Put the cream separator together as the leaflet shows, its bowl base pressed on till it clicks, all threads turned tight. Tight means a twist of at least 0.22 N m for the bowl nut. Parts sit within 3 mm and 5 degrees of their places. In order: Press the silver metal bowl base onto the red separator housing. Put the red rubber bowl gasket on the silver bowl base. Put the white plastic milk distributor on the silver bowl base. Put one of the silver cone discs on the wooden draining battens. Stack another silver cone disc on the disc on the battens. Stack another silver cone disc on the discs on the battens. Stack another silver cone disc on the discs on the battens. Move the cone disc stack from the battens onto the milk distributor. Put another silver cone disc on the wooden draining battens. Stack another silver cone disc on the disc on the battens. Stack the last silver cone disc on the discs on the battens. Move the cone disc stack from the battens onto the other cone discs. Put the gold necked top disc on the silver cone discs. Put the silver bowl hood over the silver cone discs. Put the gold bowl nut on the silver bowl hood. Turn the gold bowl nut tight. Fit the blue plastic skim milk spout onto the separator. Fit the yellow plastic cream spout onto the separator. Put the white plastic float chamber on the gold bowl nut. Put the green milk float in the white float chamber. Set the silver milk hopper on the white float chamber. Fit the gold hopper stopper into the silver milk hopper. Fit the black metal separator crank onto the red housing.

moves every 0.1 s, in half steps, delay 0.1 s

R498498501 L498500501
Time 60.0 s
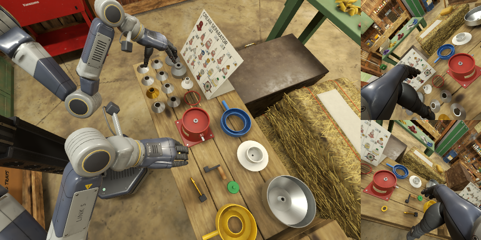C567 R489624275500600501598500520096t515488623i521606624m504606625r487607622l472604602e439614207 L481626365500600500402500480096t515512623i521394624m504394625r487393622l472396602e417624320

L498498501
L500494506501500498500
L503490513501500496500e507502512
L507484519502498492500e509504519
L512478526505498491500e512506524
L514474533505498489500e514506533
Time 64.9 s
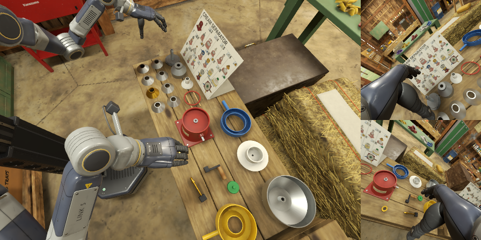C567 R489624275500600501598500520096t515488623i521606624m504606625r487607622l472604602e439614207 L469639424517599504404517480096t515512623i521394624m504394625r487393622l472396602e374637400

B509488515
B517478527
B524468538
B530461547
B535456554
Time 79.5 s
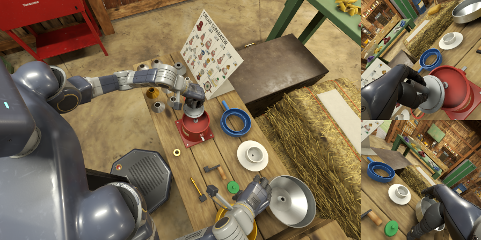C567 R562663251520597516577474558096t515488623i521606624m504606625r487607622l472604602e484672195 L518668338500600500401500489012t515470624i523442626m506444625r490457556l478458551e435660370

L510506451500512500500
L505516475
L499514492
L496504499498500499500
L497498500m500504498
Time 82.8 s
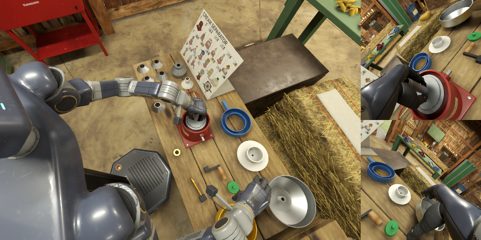C567 R561663251521597516577474558096t515488623i521606624m504606625r487607622l472604602e484672195 L520678328502600499400502496011t515470624i524443625m506445624r490457556l478458551e434665364

L497498500
L497492500
L497492500
hold
hold
Lt501493498i499504499m500503499
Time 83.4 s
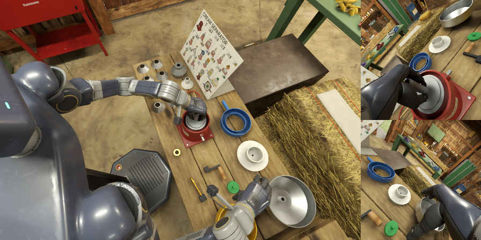C567 R562663251520597515577474558096t515488623i521606624m504606625r487607622l472604602e485672194 L520678328502600499400502496012t515470624i524442625m506445625r490457556l478458551e434664365

Lt500501500i500501500m500501500
Lt500502500i500499500m500499500
Lt500503500i500497500m500497500
Lt500503500i500496500m500496500
Lt500507500i500490500m500488500r500501502l500501501
Lt500504500i500491500m500489500r500504503l501503503
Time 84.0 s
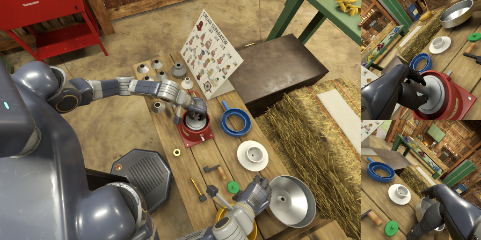C567 R562663251520597516577474558096t515488623i521606624m504606625r487607622l472604602e484672195 L520677328502600499400502496018t515474624i524439626m506442625r490457556l478458551e435664365

Lt500501500m500491500r500501505l500501504
Li500497500r500501504l500501503
Lr500499505l500499504
L497492500l501501504
L497474500r500500503l501501504
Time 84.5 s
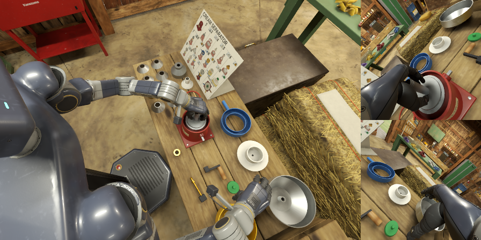C567 R562663251520597516577474558096t515488623i521606624m504606625r487607622l472604602e484672195 L520677328502600499400502496032t515477624i524430626m506430625r490459562l478460555e435664365

L497450500
L497424500r500500502
L499416504500504500500t500495500i500506500m500505500r500501502
L500424513500512503500e530448520
L499446526500522506500i500506500m500505500
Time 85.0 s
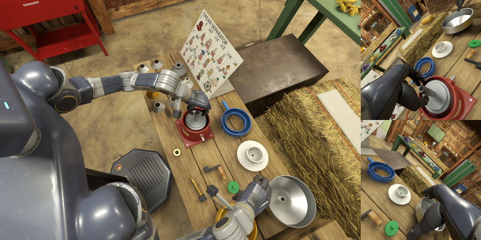C567 R562663251520597516577474558096t515488623i521606624m504606625r487607622l472604602e484672195 L520662329502600499400502497030t515476624i524431626m506431625r490459566l479461559e442656368

L501474535500530506500t500499500i500502500m500501500
L502494538500534506500t500495499i499503499m500502499r500500499l500500499
L502502538502538507500t500498500i500501500m500502500l500500501
L503514539502536507500t500497499i500503499l500499500
L503530542503534505500t501493498i500504499m500504499r500500498l500499498
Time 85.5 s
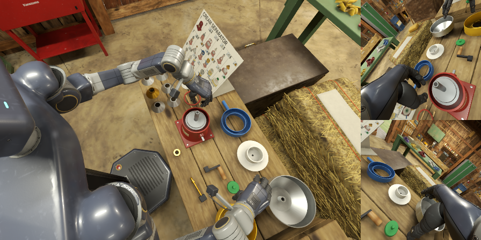C567 R562663251520597516577474558096t515488623i521606624m504606625r487607622l472604602e484672195 L521655338496600501404496526017t515469624i523437625m506436625r490460566l479461559e442649373

L502538541503534505500t500500501i500499500m501500500r500500501l501500500
L500538537503536505500t500502501m500499500r500500501l500501501
L500536534503536505500m500498501
L500536534506536505500
L501540535506536505500
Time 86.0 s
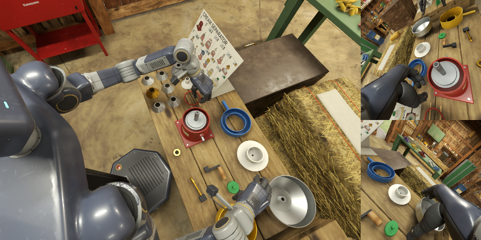C567 R562663251520597516577474558096t515488623i521606624m504606625r487607622l472604602e484672195 L522665348491599505418489556017t515469624i524437625m506437625r490460566l479461560e441649374

L503546539506536505500
L502554541505536504500
L500562540505536504500
L500576534506534502500
L501590530506530502500e509504489
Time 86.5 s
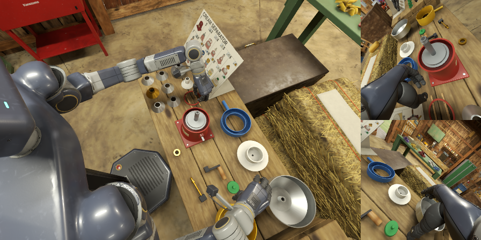C567 R562663251520597516577474558096t515488623i521606624m504606625r487607622l472604602e484672195 L523679359489598514443482580018t515469624i524437625m506436625r490460566l478461560e443647373

L499596526506524502500e510506488
L499592520506518500500
L497576516503514500500
L497552510503510500500
L499528504501506498500
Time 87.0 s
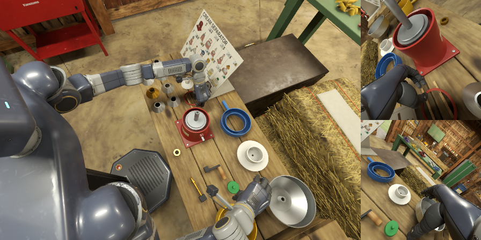C567 R562663251520597516577474558096t515488623i521606624m504606625r487607622l472604602e484672195 L524704366491598520461478590018t515469624i524437625m506437625r490460566l478461560e446649369

L499510502
hold
L497498500
hold
L496506499
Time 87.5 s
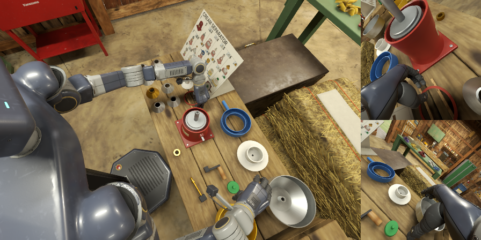C567 R562663251520597516577474558096t515488623i521606624m504606625r487607622l472604602e484672195 L524708367492597521464478590018t515469624i524437625m506437625r490460566l478461560e447650368

L494516498
L493524499
L494524500
L496518499
hold
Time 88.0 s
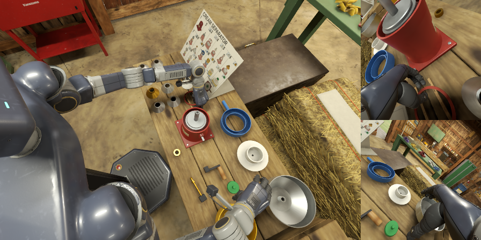C567 R562663251520597516577474558096t515488623i521606624m504606625r487607622l472604602e484672195 L523713367492597521464478590018t515469624i524437625m506437625r490460566l478461560e446652367

hold
Lt500496500i500502501m500504500
Lt500495500i500503501m500505500
L496502502502500501500i500504500m500505500
Lt500496500i500505500m500505500
Lt500496500i500505500m500505500
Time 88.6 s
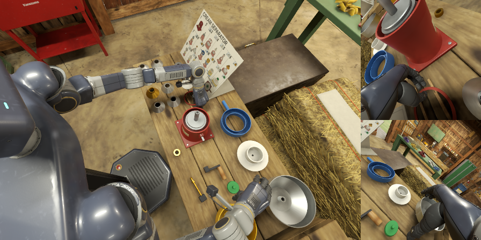C567 R562663251520597516577474558096t515488623i521606624m504606625r487607622l472604602e484672195 L523713366492597521464478590009t515465624i523441625m506441625r490460566l478461560e447652367

Lt500496500i500504500m500505500
Lt500501500i500504500m500505500
Lt500496498i500501499m500502498r500500499l501499499
Lt500493498i500502499r500500497l501500497
Li500501499
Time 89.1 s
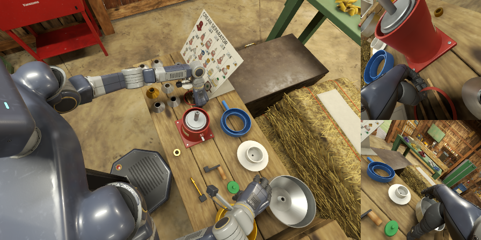C567 R562663251520597516577474558096t515488623i521606624m504606625r487607622l472604602e484672195 L523713366491597521464477590003t515465625i524447626m506447626r490460566l479461560e447652367

Lt500492498i499502499m500502499r500500497l500500497
Lt501494498m500504499r500500497l500500498
Li499503499l500499498
L497498500
L497484500r499499498l500499498
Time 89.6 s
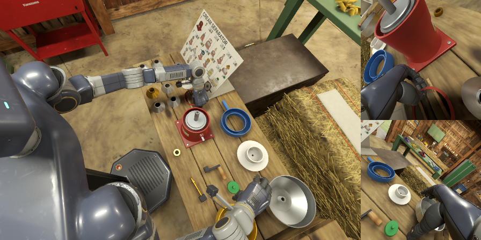C567 R562663251520597516577474558096t515488623i521606624m504606625r487607622l472604602e484672195 L523713367491597521464477590002t515463624i523446625m507445625r491460561l479461556e446652367

L498468499
L500450494
L499438492498498499500
L499422486e499478517
L500410479498496499500e503472518
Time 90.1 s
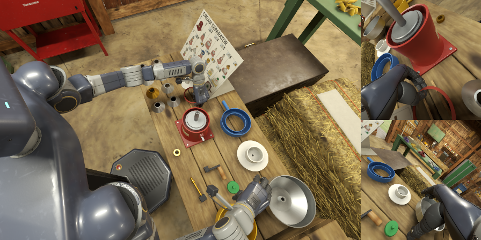C567 R562663251520597516577474558096t515488623i521606624m504606625r487607622l472604602e484672195 L523704366492597521463477590002t515463624i524446625m507446625r490459559l478460554e446650369

L500404469
L500404463497496500500
L501408456496492499500
L503412447496490499500
L504416440496490499500
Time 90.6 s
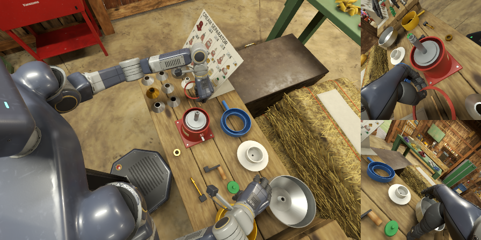C567 R562663251520597516577474558096t515488623i521606624m504606625r487607622l472604602e484672195 L524678357492598519459480589002t515463624i524446625m507446625r490459559l478460554e447644372

L503418437496490499500
L503420437494490498500e525470492
L503424434494490498500e523470491
L502444423494488498500e524482484
L504468412495486496500
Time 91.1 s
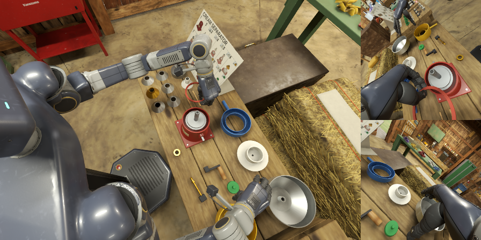C567 R562663251520597516577474558096t515488623i521606624m504606625r487607622l472604602e484672195 L525656339492599514450484585002t515463624i524446625m507446625r490459559l478460554e453636370

L504490415495486496500
L504508427495486496500
L502528454
L498544480498498499500
L497552495
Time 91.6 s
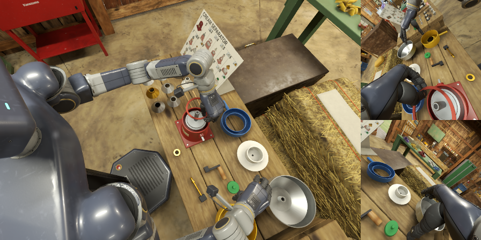C567 R562663251520597516577474558096t515488623i521606624m504606625r487607622l472604602e484672194 L527655319493599509440488579002t515463624i524446625m507446625r490459559l478460554e457639364

L496554499498500499500
L496552502
L496550502
L497544500e487518500
L497532500
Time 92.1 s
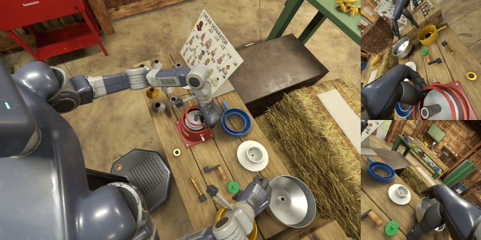C567 R562663251520597516577474558096t515488623i521606624m504606625r487607622l472604602e484672194 L527669318494599509440489579002t515463624i524446625m507446625r490459559l478460554e453648363

L497516500
hold
hold
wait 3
L496498502
hold
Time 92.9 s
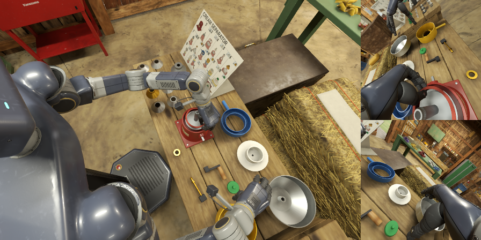C567 R562663251520597516577474558096t515488623i521606624m504606625r487607622l472604602e484672195 L527674318494599509440489579002t515463624i524446625m507446625r490459559l478460554e452650363

hold
hold
L499506502
L499514502499500502500
L499520502
L499518502
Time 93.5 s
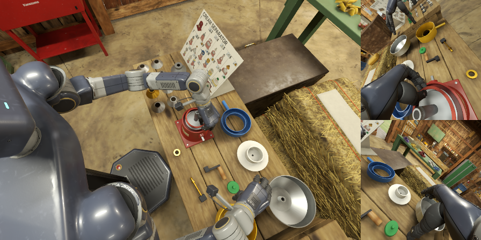C567 R562663251520597516577474558096t515488623i521606624m504606625r487607622l472604602e484672195 L527676318493599508440489579002t515463624i524446625m507446625r490459559l478460554e451651363

L497510500
hold
hold
hold
Lt501497499i500501499m500502499
Lt500499500i500501500m500501500
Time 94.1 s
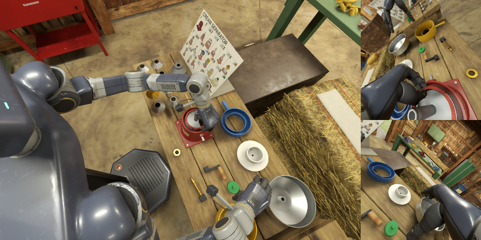C567 R562663251520597516577474558096t515488623i521606624m504606625r487607622l472604602e484672195 L527678318493599508440489579002t515463624i524446625m507446625r490459559l478460554e450652363

Lt500501500i500498500m500498500
Lt500503500i500497500m500497500
Lt500504500i500496500m500496500
hold
Lt500501500i500497500m500496500r500500502l500500502
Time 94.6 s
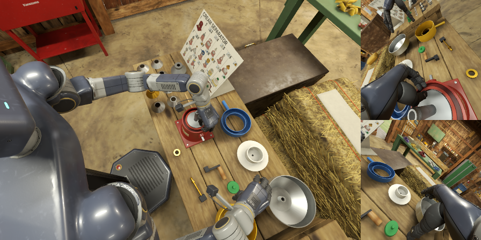C567 R562663251520597516577474558096t515488623i521606624m504606625r487607622l472604602e484672195 L527678318493599508440489579008t516466624i524443625m507443625r490459559l478460554e450652363

Lr500499503l500500503
L497490500r500500503l500500502
L497474500r500500502l500500501
L497452500l500501501
L497426500
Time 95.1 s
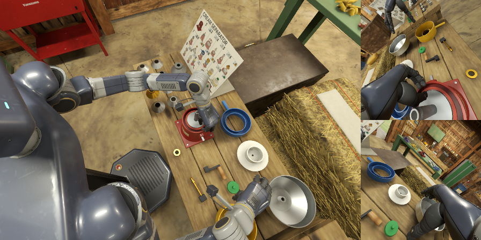C567 R562663251520597516577474558096t515488623i521606624m504606625r487607622l472604602e484672195 L527676318493599508440489579012t516467624i524440625m507439625r490459563l478460556e451651363

L495412509500498500500t499509500i500491500m500492500r500500502l501500501
L493410523500494500500t499517500i500483500m500484500l501500502e514450517
L489432551498490499500r500500502e497464529
L483468582497482497500m499491500e472494536
L480502601497478497500r500500501e455516538
